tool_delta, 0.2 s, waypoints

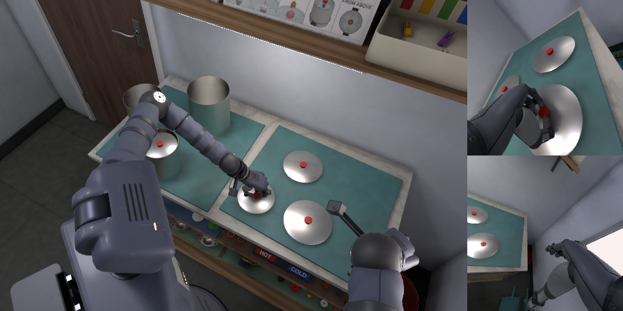R 300 678 235, 0 100 0, 86 0 52, 96, tips 15 -12 123, 21 106 124, 4 106 125, -13 107 122, -28 104 102. L 95 1098 617, 0 100 0, -100 0 4, 9, tips 18 -29 106, 18 -63 108, 6 -43 68, -10 -40 60, -21 -39 54. Base. Camera 1113, 1 80 59, 100 -1 0

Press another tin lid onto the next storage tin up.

R500500500 L500500499500500500491t501491496i502511495m500500497r500499497l500500498 B500500500
